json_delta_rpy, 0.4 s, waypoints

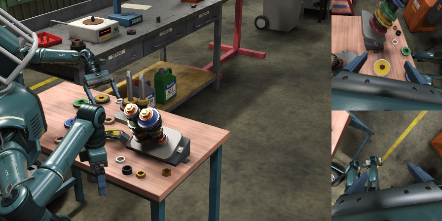R 279 -348 224, -1 0 -100, 0 -100 0, 110. L 424 255 179, 20 -70 -68, -96 -27 1, 103. Base. Camera 150 -1395 985, 27 84 -46, 95 -32 -2

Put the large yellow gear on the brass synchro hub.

{"right": {"position": {"x": -0.1, "y": 0.2, "z": -0.1}}, "left": {"position": {"x": 0.9, "y": -4.7, "z": -129.8}, "rotation": {"roll": 0.5, "pitch": 0.0, "yaw": -5.3}}, "base": {"forward": -0.1, "left": 0.1, "turn_left": 0.0}}
